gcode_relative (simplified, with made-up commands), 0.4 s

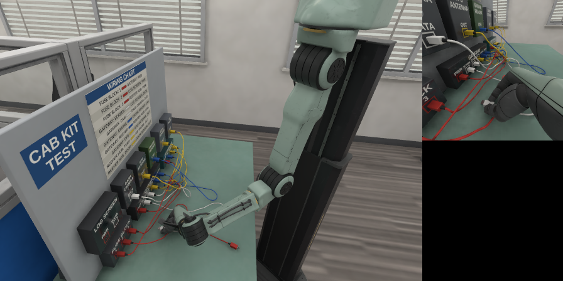R 464 -259 17, 37 -44 -82, -77 -64 -1, 1, tips 22 41 149, 22 69 150, 8 52 84, -13 49 74. Base. Camera 741 292 816, -58 -62 -53, -75 66 4

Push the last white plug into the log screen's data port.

G91 G1 X0.5 Y-0.1 Z9.4 A0.0 B0.0 C0.0 S0.0
M100 (middle) 0.1 0.3 -4.3
M100 (ring) 0.0 1.2 -3.2
